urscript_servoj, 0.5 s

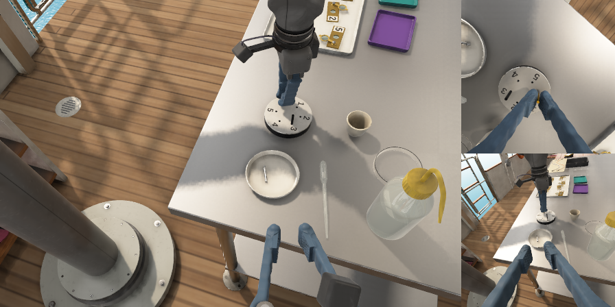R joints 61 42 -41 63 -98 110 71, 628 -238 192, 0 87 -50, 100 0 0, 22. L joints 92 14 -110 57 -104 90 -159, 665 110 45, 0 0 -100, -12 99 0, 3. Camera 579 -375 640, -5 51 -86, 100 -1 -6
servoj([1.0731, 0.7396, -0.7176, 1.1079, -1.7186, 1.9192, 1.2343]) # right
rq_move(210) # right
servoj([1.6134, 0.2419, -1.9122, 0.9980, -1.8168, 1.5769, -2.7668]) # left
rq_move(248) # left

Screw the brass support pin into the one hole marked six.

servoj([1.5888, 0.2499, -1.8578, 0.9962, -1.8762, 1.6111, -2.2353]) # left
rq_move(217) # left
